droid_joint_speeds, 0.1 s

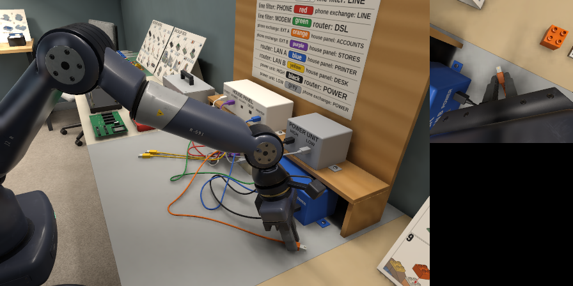R joints 26 55 58 -10 47 27, 637 -318 18, 25 -27 -93, -73 -68 0, 16. Torso joints 372. Base. Camera 299 -643 486, 39 79 -48, 90 -44 1

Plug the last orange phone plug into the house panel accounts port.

[0.00, 0.00, 0.00, 0.00, 0.00, 0.00, 1.00, 0.000, 0.000, 0.000, 0.00]
